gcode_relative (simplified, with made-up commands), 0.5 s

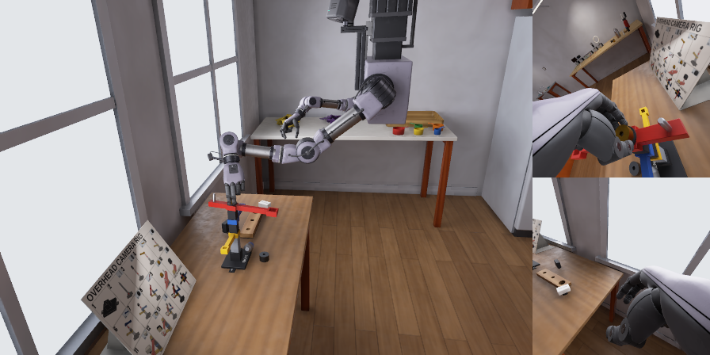R 460 -352 299, -8 46 -88, 99 17 0, 48, tips 15 16 124, 23 78 126, 5 79 125, -11 40 66, -27 38 59. L 585 463 282, 0 0 -100, 33 -95 0, 23, tips 16 -28 124, 22 -65 126, 5 -66 125, -11 -40 64, -27 -37 57. Base. Camera 178 1701 897, 19 -90 -38, -98 -19 -5

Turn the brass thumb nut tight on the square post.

T1 G91 G1 X0.0 Y0.0 Z0.0 A0.0 B0.0 C0.0 S47.9
T2 G91 G1 X0.3 Y0.3 Z-0.1 A-0.3 B0.0 C-59.2 S7.6
T2 M100 (thumb) -0.2 -4.2 -1.9
T2 M100 (index) -0.1 3.3 -1.0
T2 M100 (middle) 0.0 2.4 -1.1
T2 M100 (ring) -0.1 -0.1 -3.9
T2 M100 (little) -0.1 -0.5 -2.6
